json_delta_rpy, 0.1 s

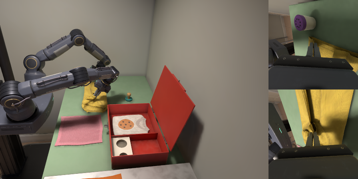R 462 86 52, -56 0 -83, 83 0 -56, 3. L 413 368 32, -60 0 -80, 80 0 -60, 3. Base. Camera 493 -1103 815, 18 84 -51, 98 -16 7

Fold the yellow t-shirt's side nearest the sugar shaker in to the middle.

{"right": {"position": {"x": 0.5, "y": 0.2, "z": -1.1}, "rotation": {"roll": 0.0, "pitch": 0.2, "yaw": -0.1}, "grip": 0.02}, "left": {"position": {"x": 0.3, "y": 0.1, "z": -1.3}, "rotation": {"roll": 0.0, "pitch": 0.4, "yaw": 0.0}, "grip": 0.00}}
